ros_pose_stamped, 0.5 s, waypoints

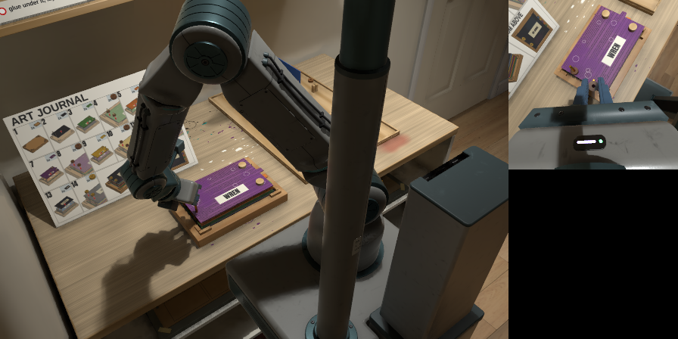R 383 184 122, 34 -49 -80, -81 -58 1, 18. Base. Camera -352 448 863, 64 -39 -66, -56 -83 -5
pose: {position: {x: 0.3827, y: 0.1839, z: 0.1219}, orientation: {x: 0.844, y: -0.433, z: 0.279, w: 0.147}}
gripper: {position: 0.0177}
base: {forward: 0.0000, left: 0.0000, turn_left: 0.000}

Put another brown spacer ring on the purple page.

pose: {position: {x: 0.3889, y: 0.1728, z: 0.1087}, orientation: {x: 0.844, y: -0.434, z: 0.279, w: 0.147}}
gripper: {position: 0.0000}
base: {forward: 0.0002, left: 0.0000, turn_left: 0.000}
